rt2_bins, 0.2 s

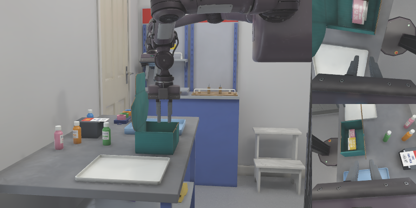R 583 -335 266, -5 59 -81, 100 8 0, 26. L 437 31 148, 0 1 -100, -99 -14 0, 26. Base. Camera 140 1304 388, 25 -96 -14, -97 -25 -1

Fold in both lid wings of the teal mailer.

0 129 132 129 127 128 128 195 129 132 128 127 128 128 196 128 128 128
